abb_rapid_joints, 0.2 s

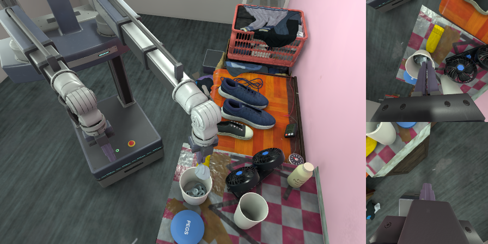R joints -10 63 45 -2 -78 10, 601 -79 247, 21 0 -98, 0 -100 0, 0. L joints 0 157 157 0 -90 -14, 766 174 242, 0 0 -100, 23 97 0, 2. Torso joints 571. Camera 1034 -58 912, -52 31 -80, 53 85 -1
T_ROB_R: MoveAbsJ [-10.3,63.4,44.8,-2.0,-77.9,10.3], vmax, fine, tool0;
T_ROB_R: g_MoveTo 0.0;
T_ROB_L: MoveAbsJ [0.2,157.5,157.1,-0.1,-89.8,-13.8], vmax, fine, tool0;
T_ROB_L: g_MoveTo 2.0;
Set_torso [570.7];

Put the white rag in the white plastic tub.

T_ROB_R: g_MoveTo 0.2;
T_ROB_L: MoveAbsJ [-2.1,166.3,165.9,0.0,-90.2,-8.2], vmax, fine, tool0;
T_ROB_L: g_MoveTo 1.4;
